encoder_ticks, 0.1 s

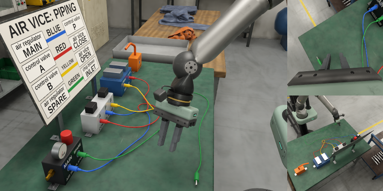R joints -23 28 9 103 18 33 -47, 509 332 100, 13 35 -93, 90 -44 -4, 28. Torso joints 462. Camera 450 863 567, 20 -84 -50, -97 -24 1
1786,2363,2148,3222,2252,2426,1513,28,462

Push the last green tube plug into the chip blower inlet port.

1832,2322,2218,3310,2274,2425,1318,28,461
